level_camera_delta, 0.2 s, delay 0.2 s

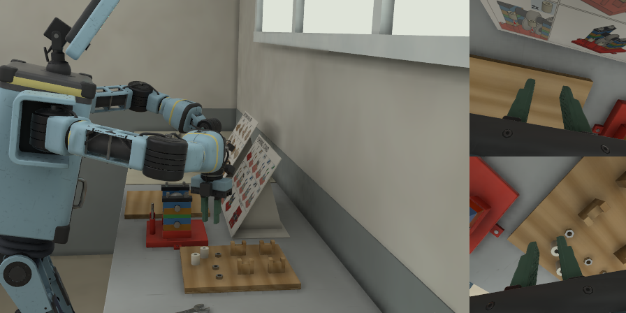R -56 532 1572, 0 100 -1, 91 0 -41, 26. L -82 550 2023, 1 100 0, 14 0 -99, 35. Base. Camera 648, 1 22 98, 100 -3 0

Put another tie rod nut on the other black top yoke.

R529547462500434500500 L500499500500500500500 B500500500
